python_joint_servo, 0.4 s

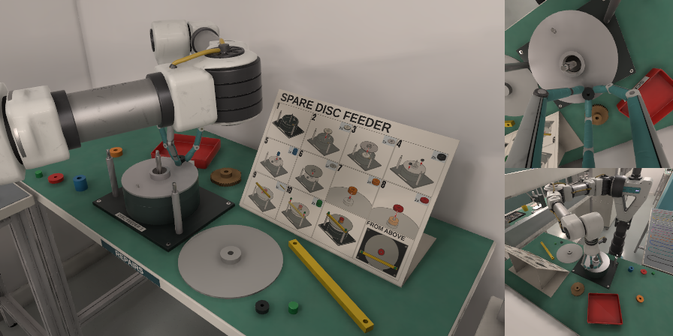R joints 95 31 -95 87 -87 88 -155, 547 -60 106, -1 0 -100, 85 53 -1, 19, tips 0 -17 199, 14 7 199, -14 7 199. Torso joints 368. Base. Camera -64 -774 627, 67 54 -51, 62 -78 0
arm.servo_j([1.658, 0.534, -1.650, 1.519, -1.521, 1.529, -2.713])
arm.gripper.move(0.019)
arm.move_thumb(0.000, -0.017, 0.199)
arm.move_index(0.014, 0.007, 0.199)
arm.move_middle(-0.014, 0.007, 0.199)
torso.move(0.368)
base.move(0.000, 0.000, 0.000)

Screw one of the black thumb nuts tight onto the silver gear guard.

arm.servo_j([1.652, 0.534, -1.653, 1.521, -1.526, 1.522, -2.612])
arm.gripper.move(0.005)
arm.move_thumb(0.000, -0.003, 0.195)
arm.move_index(-0.001, -0.004, 0.192)
arm.move_middle(0.002, -0.005, 0.192)
